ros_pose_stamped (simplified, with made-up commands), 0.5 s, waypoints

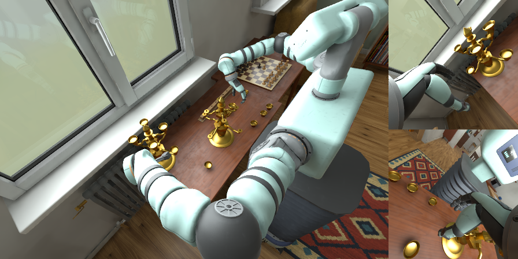R 406 -159 177, 0 1 -100, -96 29 0, 58, tips 13 4 105, 20 75 106, 5 74 105. L 414 474 314, 0 -1 -100, -100 0 0, 70, tips 12 2 105, 20 -80 105, 5 -80 105. Base. Camera 37 536 909, 46 -41 -79, -76 -64 -11
right_pose: {position: {x: 0.4063, y: -0.1590, z: 0.1775}, orientation: {x: -0.597, y: 0.802, z: 0.001, w: 0.004}}
right_gripper: {position: 0.0576}
right_thumb: {thumb_x: 0.0125, thumb_y: 0.0044, thumb_z: 0.1047}
right_index: {index_x: 0.0201, index_y: 0.0748, index_z: 0.1057}
right_middle: {middle_x: 0.0053, middle_y: 0.0743, middle_z: 0.1053}
left_pose: {position: {x: 0.4136, y: 0.4745, z: 0.3143}, orientation: {x: 0.706, y: -0.708, z: 0.001, w: 0.003}}
left_gripper: {position: 0.0701}
left_thumb: {thumb_x: 0.0125, thumb_y: 0.0022, thumb_z: 0.1045}
left_index: {index_x: 0.0196, index_y: -0.0805, index_z: 0.1052}
left_middle: {middle_x: 0.0055, middle_y: -0.0805, middle_z: 0.1055}
base: {forward: 0.0000, left: 0.0000, turn_left: 0.000}

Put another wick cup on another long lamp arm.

right_pose: {position: {x: 0.4573, y: -0.1759, z: 0.0725}, orientation: {x: -0.527, y: 0.850, z: 0.001, w: 0.000}}
right_index: {index_x: 0.0201, index_y: 0.0750, index_z: 0.1057}
right_middle: {middle_x: 0.0053, middle_y: 0.0747, middle_z: 0.1059}
left_pose: {position: {x: 0.4142, y: 0.4749, z: 0.3137}, orientation: {x: 0.706, y: -0.708, z: 0.000, w: 0.004}}
left_gripper: {position: 0.0706}
left_thumb: {thumb_x: 0.0126, thumb_y: 0.0030, thumb_z: 0.1045}
left_index: {index_x: 0.0196, index_y: -0.0807, index_z: 0.1051}
left_middle: {middle_x: 0.0054, middle_y: -0.0807, middle_z: 0.1054}
base: {forward: 0.0001, left: 0.0000, turn_left: 0.000}
